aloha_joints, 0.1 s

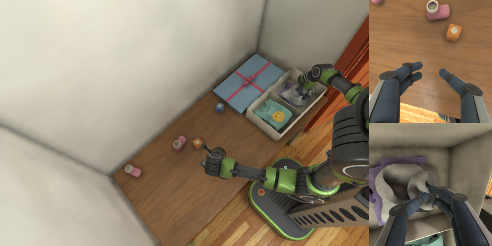R joints 24 -10 80 16 -47 145, 350 -331 55, -24 -1 -97, -97 -5 24, 0, tips 0 -8 144, 12 4 146, -12 3 145. L joints 31 -10 94 37 -84 52, 428 351 153, 34 17 -93, 11 -98 -14, 32, tips 0 25 146, 12 -24 147, -12 -24 146. Torso joints 837. Base. Camera 155 529 1257, 42 -18 -89, -65 -75 -15
[0.549, -0.173, 1.640, 0.647, -1.467, 0.908, 0.26, 0.000, 0.025, 0.146, 0.012, -0.024, 0.147, -0.012, -0.024, 0.146, 0.416, -0.180, 1.396, 0.281, -0.826, 2.525, 0.00, 0.000, -0.008, 0.144, 0.012, 0.004, 0.146, -0.012, 0.003, 0.145, 0.837, 0.000, 0.000, 0.000]

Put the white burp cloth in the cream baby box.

[0.549, -0.173, 1.640, 0.647, -1.467, 0.908, 0.26, 0.000, 0.026, 0.145, 0.012, -0.024, 0.147, -0.012, -0.024, 0.146, 0.413, -0.179, 1.402, 0.269, -0.840, 2.536, 0.00, 0.000, 0.014, 0.133, 0.012, -0.013, 0.137, -0.012, -0.013, 0.137, 0.837, 0.000, 0.000, 0.000]
